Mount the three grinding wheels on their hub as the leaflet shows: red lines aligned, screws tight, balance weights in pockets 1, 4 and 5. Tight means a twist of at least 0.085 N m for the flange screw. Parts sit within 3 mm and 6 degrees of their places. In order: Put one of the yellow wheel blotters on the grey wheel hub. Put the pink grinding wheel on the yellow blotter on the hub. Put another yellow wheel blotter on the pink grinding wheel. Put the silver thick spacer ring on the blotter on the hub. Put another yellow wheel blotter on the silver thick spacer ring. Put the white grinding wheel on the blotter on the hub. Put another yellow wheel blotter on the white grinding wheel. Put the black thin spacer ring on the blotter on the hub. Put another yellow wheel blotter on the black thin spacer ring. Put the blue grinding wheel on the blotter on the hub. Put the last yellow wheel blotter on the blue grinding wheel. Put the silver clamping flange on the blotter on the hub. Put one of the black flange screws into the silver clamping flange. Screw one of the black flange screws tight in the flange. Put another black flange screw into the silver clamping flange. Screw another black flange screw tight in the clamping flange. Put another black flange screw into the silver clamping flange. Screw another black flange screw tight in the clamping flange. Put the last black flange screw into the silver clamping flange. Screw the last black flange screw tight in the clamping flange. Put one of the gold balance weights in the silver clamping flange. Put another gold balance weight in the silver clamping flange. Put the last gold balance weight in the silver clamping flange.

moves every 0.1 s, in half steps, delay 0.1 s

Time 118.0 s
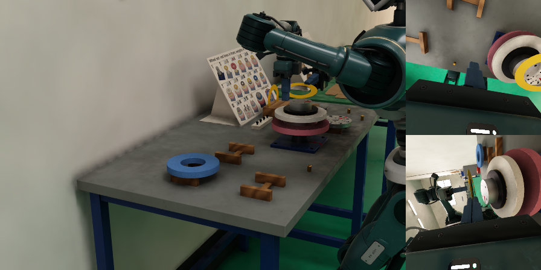C518 R589601701437516424505598517000e694565741 L563600655500600500549499587000e531538586

R502534482488514498500
R501516494
R500506498
hold
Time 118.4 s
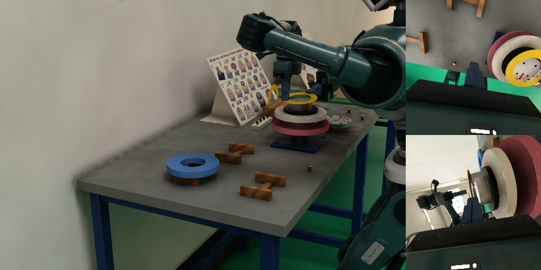C518 R590607697430511429507599508000e695566741 L563600655500600500549500587000e531538586

hold
R502500500
R504502503
R504506503
R504510501
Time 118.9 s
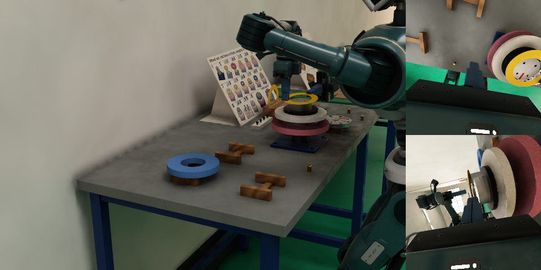C518 R590608697430511429507599508000e695566741 L563600655500600500549500587000e531538586

R504508501
R502504502498500500500
R502504502
R502504502498500502500
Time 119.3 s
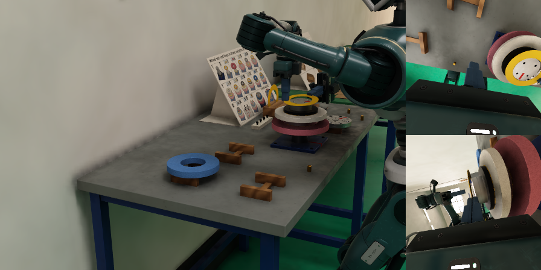C518 R591609698430510429507599508000e695566741 L563600655500600500549500587000e531538586

R502506502497500504500
R500510502495500505500
R500512500493500507500
R500510500493500507500
